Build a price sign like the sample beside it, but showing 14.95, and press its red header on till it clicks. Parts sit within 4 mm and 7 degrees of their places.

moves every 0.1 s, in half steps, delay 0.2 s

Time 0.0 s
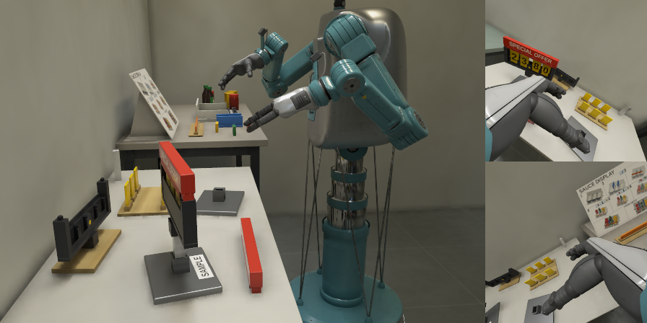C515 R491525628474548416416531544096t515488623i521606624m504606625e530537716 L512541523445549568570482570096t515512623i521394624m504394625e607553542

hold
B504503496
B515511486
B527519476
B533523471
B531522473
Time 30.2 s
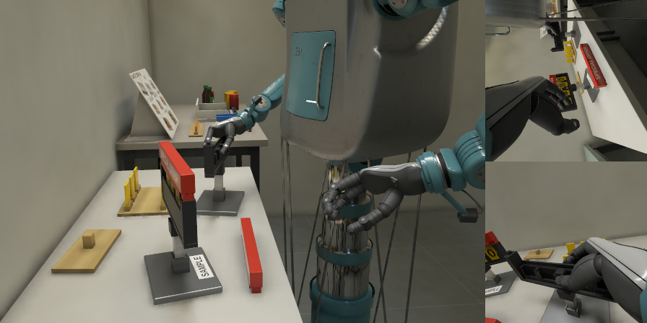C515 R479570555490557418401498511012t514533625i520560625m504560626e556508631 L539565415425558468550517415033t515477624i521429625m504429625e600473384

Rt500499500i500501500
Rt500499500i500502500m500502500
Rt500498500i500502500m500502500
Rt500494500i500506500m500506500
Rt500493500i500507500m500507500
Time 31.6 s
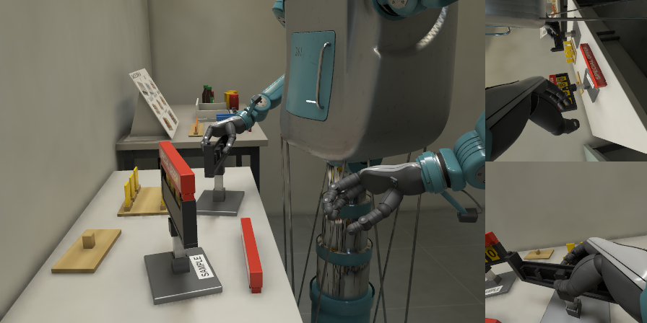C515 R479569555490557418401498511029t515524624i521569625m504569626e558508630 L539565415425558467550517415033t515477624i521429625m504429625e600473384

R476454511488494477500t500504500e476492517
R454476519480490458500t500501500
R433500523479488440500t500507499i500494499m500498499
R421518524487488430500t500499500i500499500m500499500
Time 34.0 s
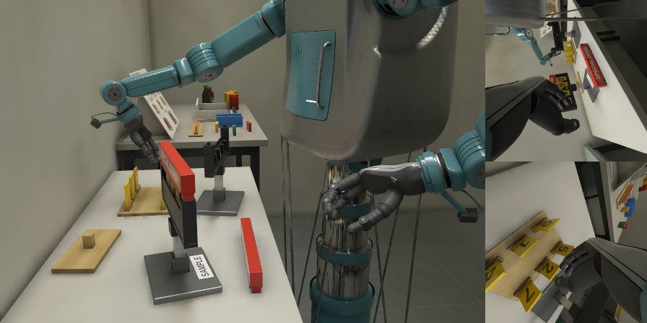C515 R431578563549577459515538591018t515530625i521563626m504563625e469509581 L539565415425558467550517415033t515477624i521429625m504429625e600473384

hold
hold
R497500500502498501500
R491496498502488504500
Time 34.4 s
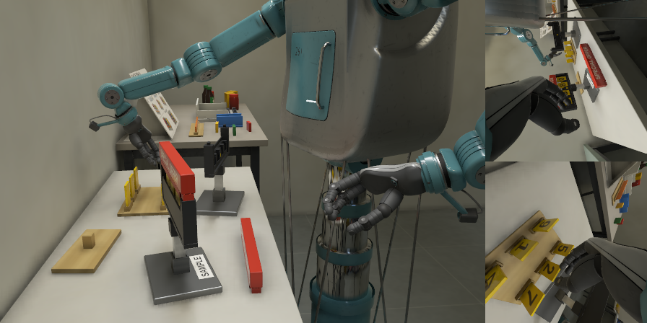C515 R430579562548579461520533592018t515530625i521563626m504563625e469509578 L539565415425558467550517415033t515477624i521429625m504429625e600473384

R482490493502472507500
R470488486502454510500
R461490481504438514500
R456492478508428519500
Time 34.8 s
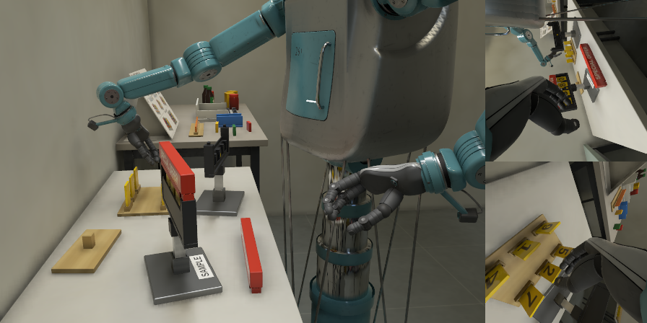C515 R428578562549581467510533594018t515530625i521563626m504563625e468508577 L539565415425558467550517415033t515477624i521429625m504429625e600473384

R456492472509424520500
R458492469512426517500
R461492469513430516500
R466492472510442513500e494492501
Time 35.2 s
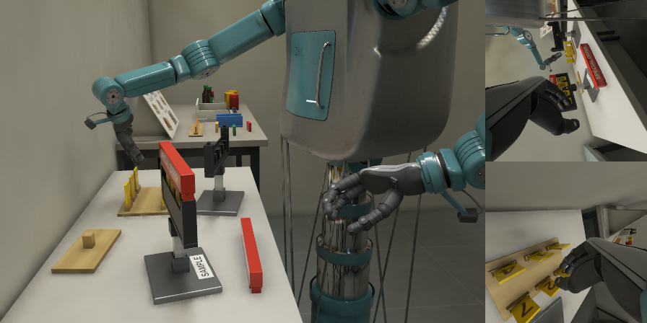C515 R420576559548588496459526588018t515530625i521563626m504563625e467507575 L539565415425558467550517415033t515477624i521429625m504429625e600473384

R472492477508456509500
R480494484506470505500
R489496488505480504500
R493498492503488503500
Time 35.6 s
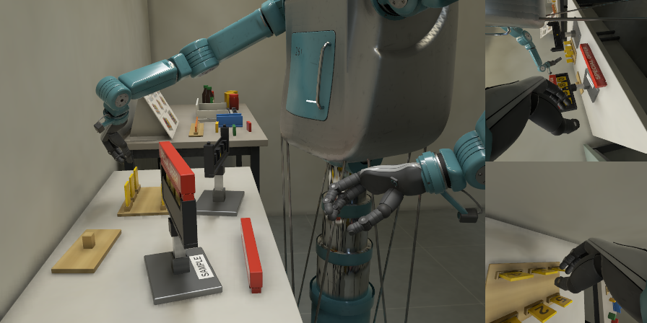C515 R412575554536591522424514564018t515530625i521563626m504563625e466506574 L539565415425558468550517415033t515477624i521429625m504429625e600473384

R495498496502492501500
hold
hold
hold
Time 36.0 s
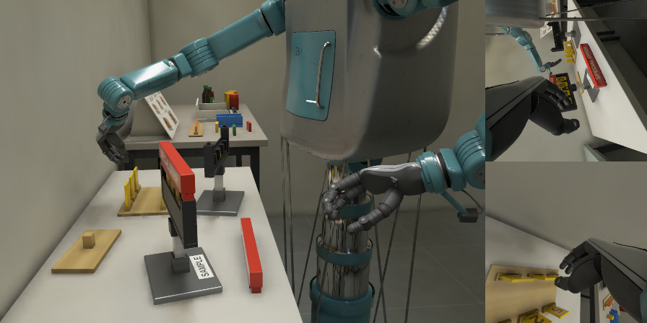C515 R410574552531591529417511555018t515530625i521563626m504563625e466506573 L539565415425558468550517415033t515477624i521429625m504429625e600473384

B497497504
B488490516
B477481531
B467472545
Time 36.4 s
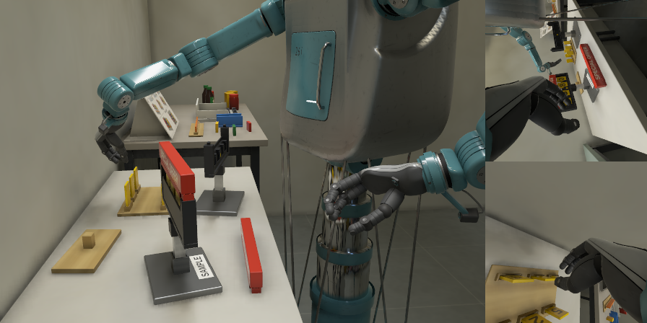C515 R410574551531590529416511554018t515530625i521563626m504563625e466505574 L540565416425558467551517416033t515477624i521429625m504429625e601473385

R502498504 B460466554
B458464557
B461466554
B467472545
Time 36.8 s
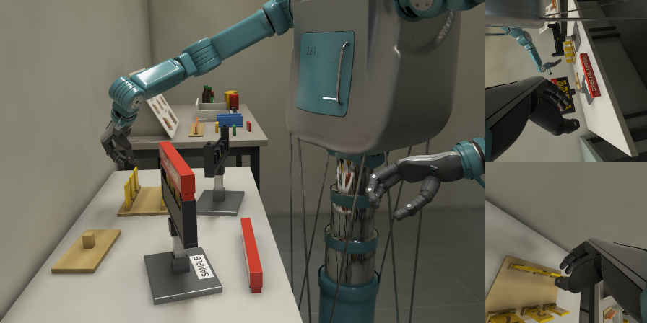C515 R415574547527591533411511543018t515530625i521563626m504563625e468505576 L561565429430558458561517422033t515477624i521429625m504429625e626473407

B476480533
B488490517
hold
hold
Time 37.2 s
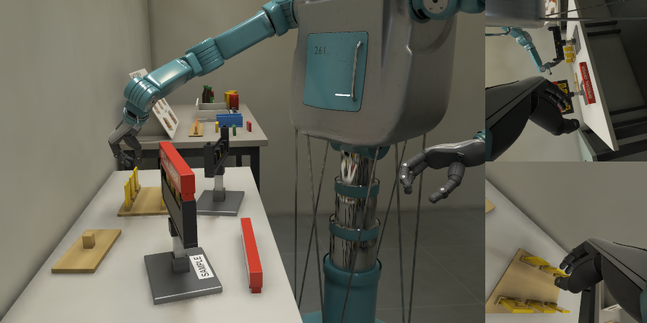C515 R421574544522591536405511530018t515530625i521563626m504563625e470505579 L583565447437557448571517432033t515477624i521429625m504429625e650473434

hold
hold
hold
hold
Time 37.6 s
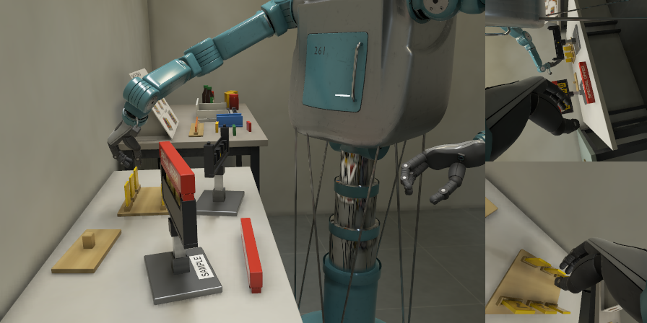C515 R421574543522591536405511529018t515530625i521563626m504563625e469505579 L583565447437558448572517432033t515477624i521429625m504429625e651473435

hold
hold
R500500500500498500500
R495504496503490503500
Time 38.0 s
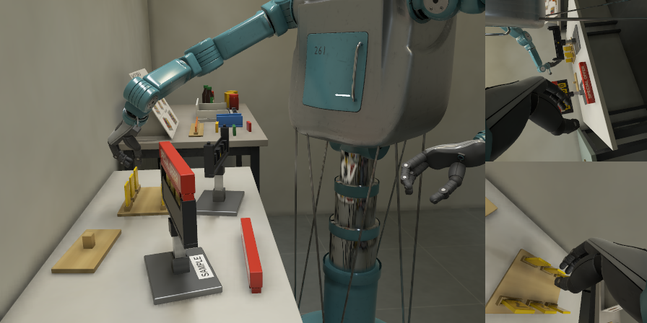C515 R421574543522591536405511529018t515530625i521563626m504563625e469505579 L583565447437558448572517432033t515477624i521429625m504429625e651473435

R489508491506480505500
R486514489509468508500
R485520490512460510500
R486522491512464510500
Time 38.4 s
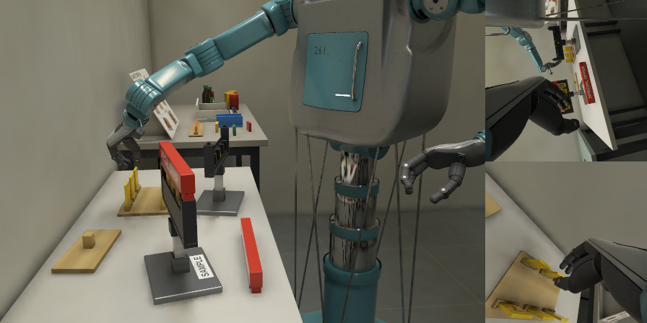C515 R419575542516590541402508520018t515530625i521563626m504563625e470506579 L583565448437558448572517432033t515477624i521429625m504429625e651473435

R489522491509472508500
R494520495506480505500
R497518497505486504500
R497512497
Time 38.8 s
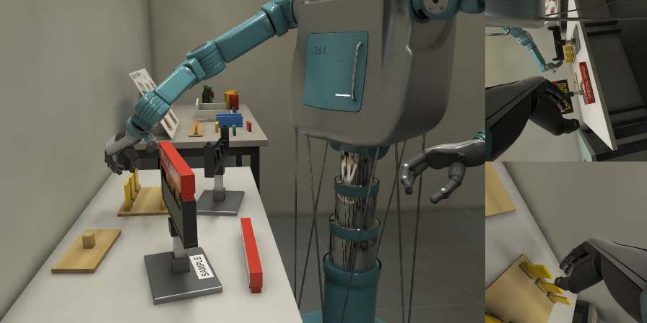C515 R416580541499587550400501496018t515530625i521563626m504563625e471508578 L583565448437558448572517432033t515477624i521429625m504429625e651473435

R498508499
hold
R500502500
hold
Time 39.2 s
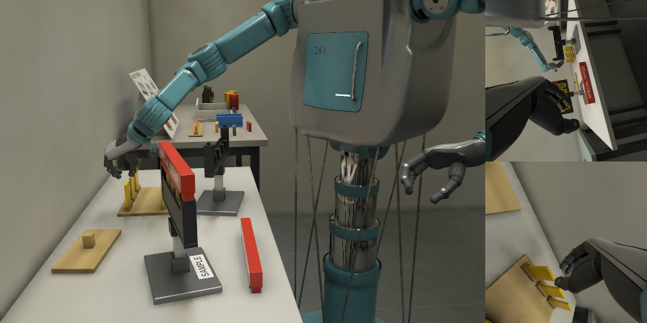C515 R415582540496586551400500492018t515530625i521563626m504563625e472509578 L583565448437558448572517432033t515477624i521429625m504429625e651473435

hold
R500520500
R500540500502498501500
R502546501
R502538501t500504500i500497500m500497500
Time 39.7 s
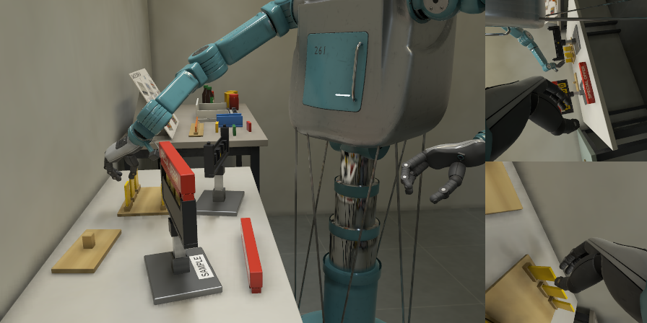C515 R415584540496586551400500492018t515530625i521563626m504563625e472510577 L583565448437558448572517432033t515477624i521429625m504429625e651473435

R500520500t500506500i500494500m500495500
Rt500506500m500495500
Rt500505500i500494500m500495500
Rt500505500i500494500m500495500
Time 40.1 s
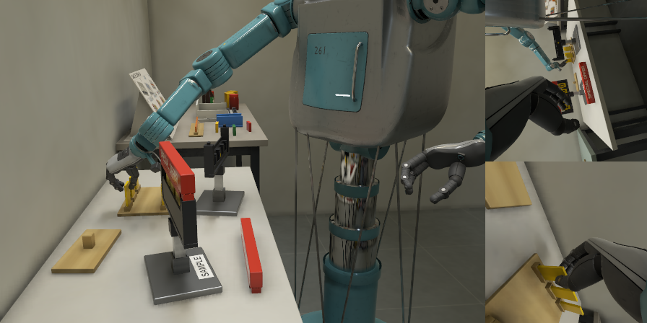C515 R415591540495585552400500491010t515534625i521559626m504560625e476513572 L583565448437558448572517432033t515477624i521429625m504429625e651473435

Rt500505500i500494500m500495500
Rt500502499i500498499m500499500
Rt500507497i499496498m500499499
Rt501512496i499493497m500498498
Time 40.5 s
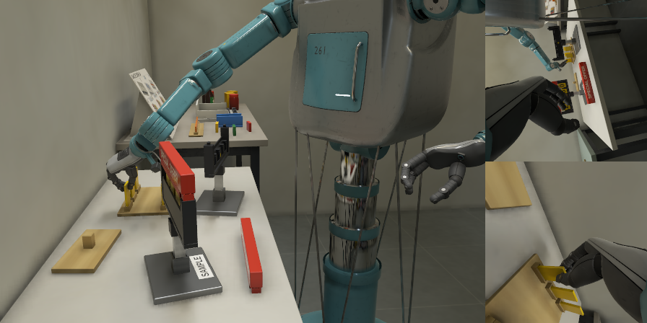C515 R415591540495585552400500491003t515537625i522555627m504555626e476513572 L583565448437558448572517432033t515477624i521429625m504429625e651473435

Rt501515495i499491497m501496498
R500498500i499491496
R500480500i499490496m500495498
R501458498500498497500m500495498
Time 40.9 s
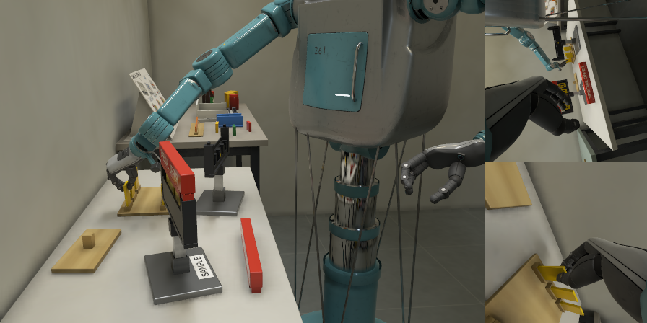C515 R415591540495586552400500491001t515539624i521555626m504556625e476513572 L583565448437558448572517432033t515477624i521429625m504429625e651473435

R506436492503486487500e466464539
R516424487506472477500e462454544
R527428483509456466500e465454549
R535438482506442458500e471458551
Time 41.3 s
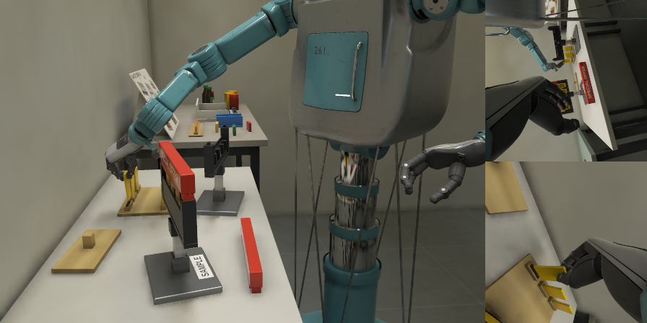C515 R416583540496585552401503487001t515539624i521554626m504555625e472509578 L583565448437558448572517432033t515477624i521429625m504429625e651473435

R542450483500436456500
R545456485494434457500
R550462489487434459500
R553462492481434459500
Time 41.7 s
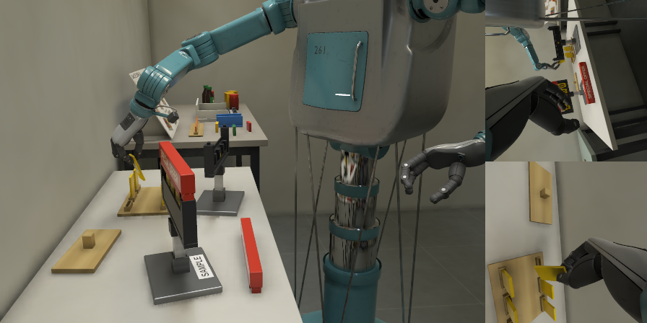C515 R424569536498585553422532447001t515539624i521554626m504555625e466500589 L583565448437558448572517432033t515477624i521429625m504429625e651473435

R557464497475434464500
R558464501470434468500
R560466505466434472500
R561466508463434475500
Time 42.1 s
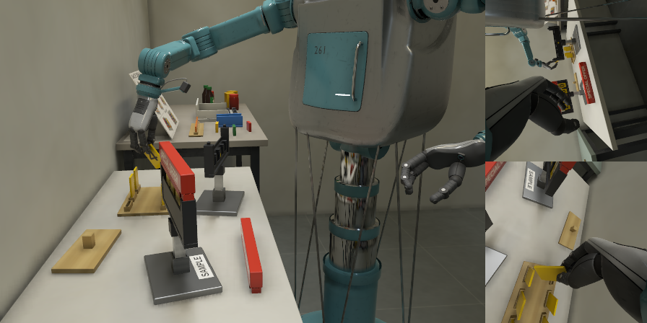C515 R436561534499592539466537413001t515539624i521554626m504555625e464496602 L583565448437558448572517432033t515477624i521429625m504429625e651473435

R561466511460434480500
R563466515457434486500
R562468519458434492500
R561470523457434496500
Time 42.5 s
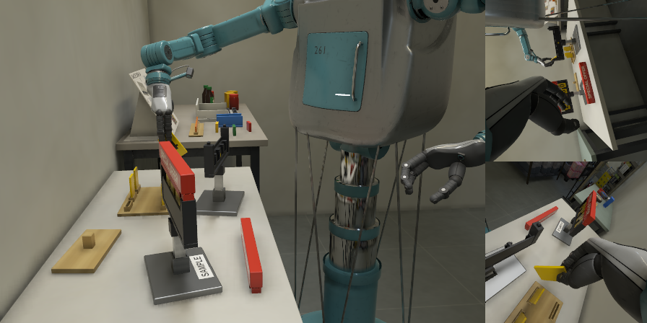C515 R447555535500599517510517402001t515539624i521554626m504555625e467494616 L583565448437558448572517432033t515477624i521429625m504429625e651473435

R560472525458434502500
R558472527458434507500e517492539
R557476528460434514500e515490535
R556482530462434518500e515492530
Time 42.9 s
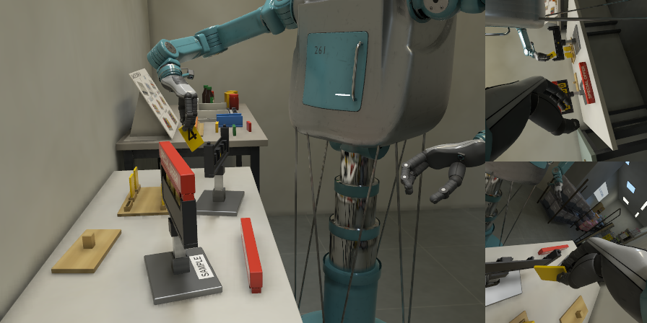C515 R462548539501598483560485422001t515539624i521554626m504555625e471494627 L583565448437558448572517432033t515477624i521429625m504429625e651473435

R551486529467438522500
R545492526471444526500
R534500522479454526500
R525506517485464521500
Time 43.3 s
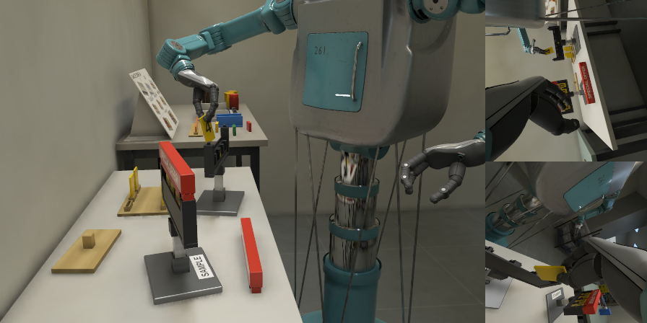C515 R473543544501591458591481462001t515539624i521554626m504555625e475492634 L583565448437558448572517432033t515477624i521429625m504429625e651473435

R515508510492476517500
R511512506494484511500
R506512502498492506500
R502510501
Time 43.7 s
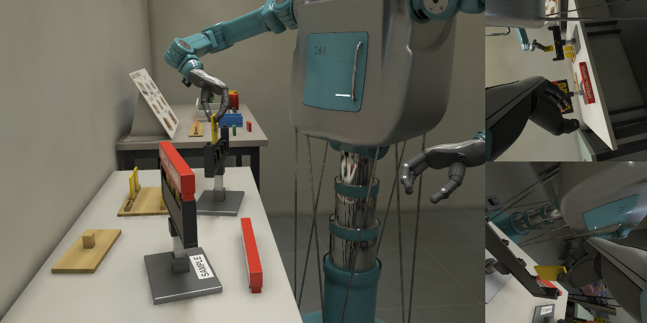C515 R478544547499586449599493486001t515539624i521554626m504555625e476491637 L583565448437558448572517432033t515477624i521429625m504429625e651473435

R500506500
R500502500500500500500
R500500500
R500500500
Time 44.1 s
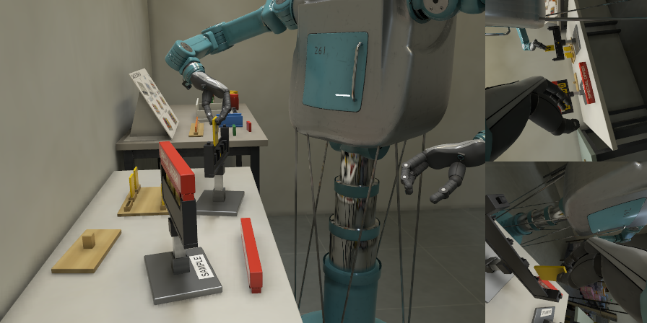C515 R479546547499586448599495488001t515539624i521554626m504555625e476491637 L583565448437558448572517432033t515477624i521429625m504429625e651473435

hold
R500502500499500502500
R498506499496500505500
R498510499
R500510500499500502500
R500512500
R500512500
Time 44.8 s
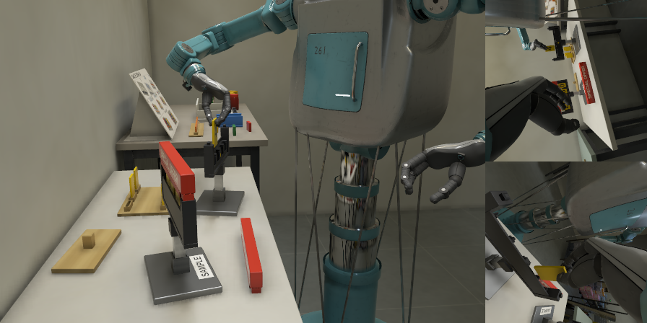C515 R479547547497585447599497489001t515539624i521554626m504555625e477491637 L583565448437558448572517432033t515477624i521429625m504429625e651473435

R500510500
R500510500
R497510500
R497510500
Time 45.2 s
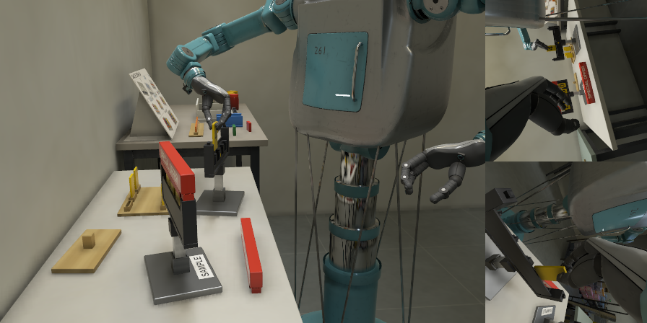C515 R479550547497585447599497489001t515539624i521554626m504555625e477492637 L583565448437558448572517432033t515477624i521429625m504429625e651473435

R500510500
R500512500
R502512501
R502510501
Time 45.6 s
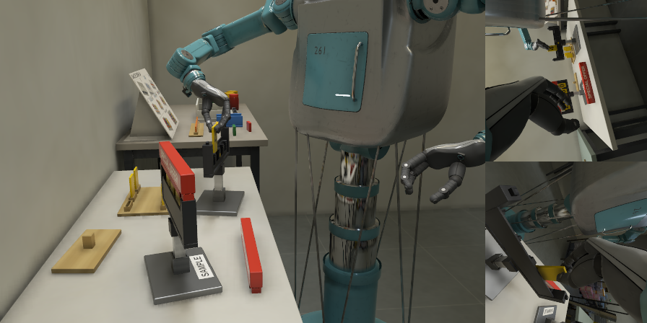C515 R478552547497585447599497489001t515539624i521554626m504555625e477493636 L583565448437558448572517432033t515477624i521429625m504429625e651473435

R503510500
R501510498
R500510500
R500510500
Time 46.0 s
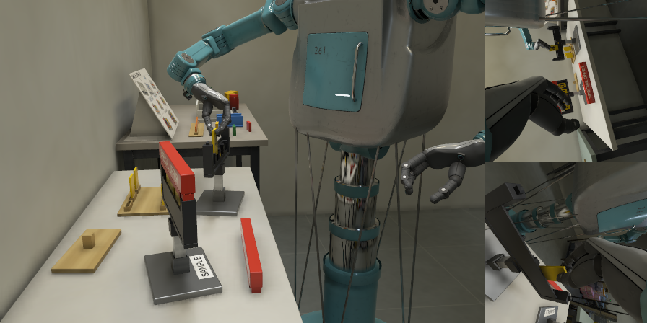C515 R479554547497585447599497489001t515539624i521554626m504555625e477494636 L583565448437558448572517432033t515477624i521429625m504429625e651473435

R500510500
R500510500
R500510500
R500510500
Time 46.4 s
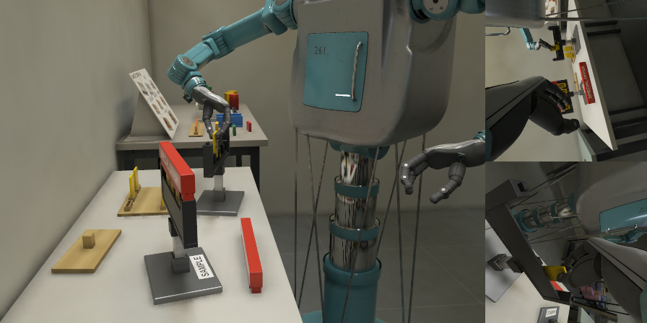C515 R479556547497585447599497489001t515539624i521554626m504555625e477495636 L583565448437558448572517432033t515477624i521429625m504429625e651473435

R500510500t502513495i500491497m500495497
R500512500
R500512500
R500510500
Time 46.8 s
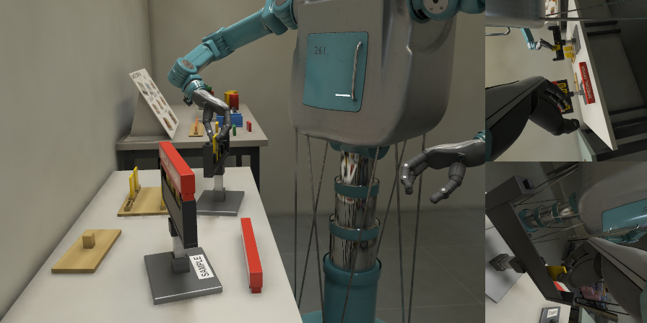C515 R479558547497585447599497489001t515539624i521554626m504555625e477496635 L583565448437558448572517432033t515477624i521429625m504429625e651473435

R500508500
hold
hold
Rt502510497i499494498m500497499
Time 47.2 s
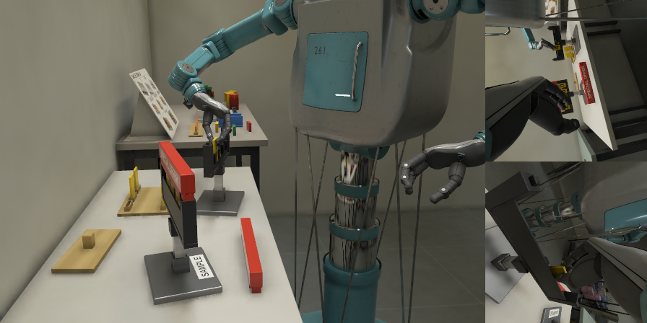C515 R479561547497585447599497489001t515538624i522554626m504555625e477497635 L583565448437558448572517432033t515477624i521429625m504429625e651473435

Rt501503499i500498499m500499499
Rt500499500i500501500m500501500
Rt500499500i500501500m500501500
Rt500498500i500502500m500502500
Rt500498500i500502500m500503500
Rt500495500i500507500m500506500
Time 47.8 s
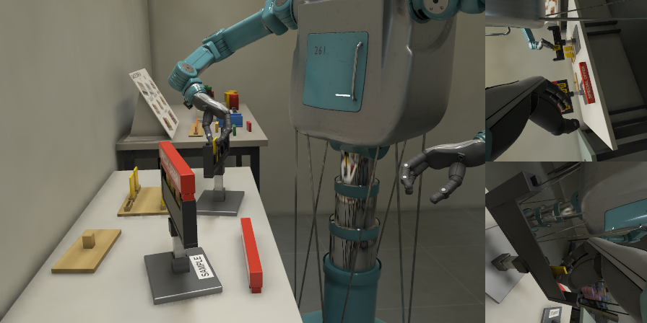C515 R479561547497585447599497489004t515537625i522556626m504556625e477497635 L583565448437558448572517432033t515477624i521429625m504429625e651473435

Rt500495500i500507500
hold
hold
hold
